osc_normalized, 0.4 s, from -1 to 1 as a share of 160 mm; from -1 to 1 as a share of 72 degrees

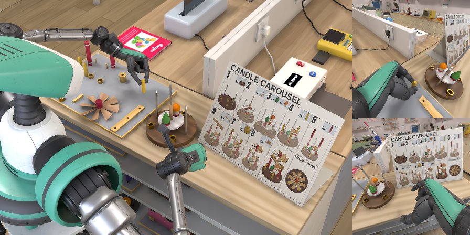R 423 -106 124, 18 65 -74, 97 -26 1, 51, tips 15 1 124, 15 92 126, 6 44 74, -10 40 66, -21 39 60. L 555 280 105, -16 -62 -77, -97 22 2, 3, tips 15 -32 124, 16 -55 126, 7 -45 63, -10 -42 57, -22 -41 51. Base. Camera -289 -935 1277, 47 57 -68, 77 -64 -1

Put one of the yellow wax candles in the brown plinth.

[0.000, 0.000, 0.000, 0.000, 0.000, 0.000, -0.06, 0.000, 0.000, 0.000, 0.000, 0.000, 0.000, 0.000, 0.000, 0.000, 0.000, 0.000, 0.000, 0.000, 0.000, 0.000, 0.186, -0.552, 0.028, -0.003, 0.009, -0.181, 1.00, 0.000, 0.000, 0.000, 0.000, 0.000, 0.000, 0.000, 0.000, 0.000, -0.006, -0.004, -0.005, 0.000, 0.000, 0.000, 0.000, 0.000, 0.000]
